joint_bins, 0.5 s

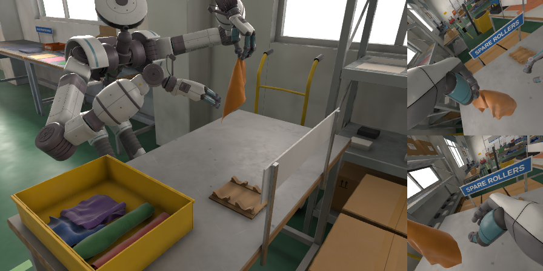R joints 80 43 -37 123 49 -64 92, 739 -40 1094, 17 81 -56, 98 -21 0, 31, tips 21 32 153, 30 83 155, 6 84 154. L joints 135 49 -74 107 77 -92 52, 733 173 1242, -1 0 -100, -100 7 1, 0, tips 22 -52 151, 29 -69 154, 6 -65 152. Torso joints 388. Base. Camera 1429 -954 1465, -57 71 -42, 78 63 1

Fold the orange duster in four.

123 137 134 128 133 135 129 66 128 128 128 128 128 128 128 128 128 127 128 128 128 128 128 128 0 128 128 128 128 128 128 128 128 128 129 128 128 128
